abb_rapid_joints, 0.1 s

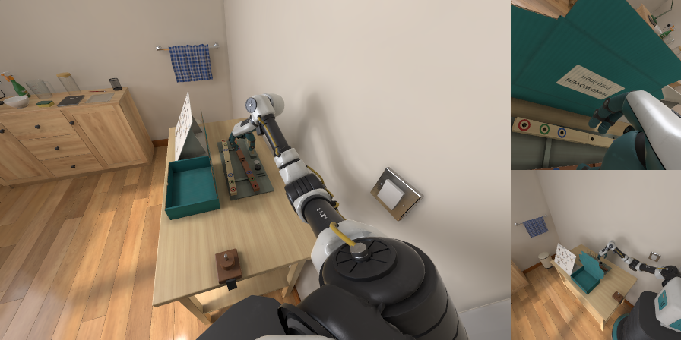R joints 44 35 79 52 -92 -44, 578 -433 246, 10 -11 -99, 76 65 0, 46, tips 15 16 124, 24 77 125, 6 78 125, -10 40 66, -21 39 60. Torso joints 398. Base. Head -40 42. Camera 63 -65 706, 56 -47 -68, -64 -77 0
MoveAbsJ [44.1,35.3,79.4,51.7,-92.3,-44.0], vmax, fine, tool0;
g_MoveTo 46.0;
Set_thumb [15.2,16.3,124.2];
Set_index [23.5,77.0,125.1];
Set_middle [6.0,77.6,124.9];
Set_ring [-9.9,40.0,65.9];
Set_little [-21.4,39.0,60.0];
Set_torso [397.9];
Set_base [0.0,0.0,0.0];
Set_head [-39.9,42.0];

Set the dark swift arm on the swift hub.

MoveAbsJ [43.6,35.3,80.8,51.7,-92.6,-43.2], vmax, fine, tool0;
g_MoveTo 46.1;
Set_thumb [15.3,16.1,124.2];
Set_index [23.8,77.7,125.4];
Set_middle [6.0,77.7,124.8];
Set_ring [-9.9,40.0,65.6];
Set_little [-21.2,39.0,60.1];
Set_base [14.9,-31.6,3.3];
Set_head [-39.8,42.0];
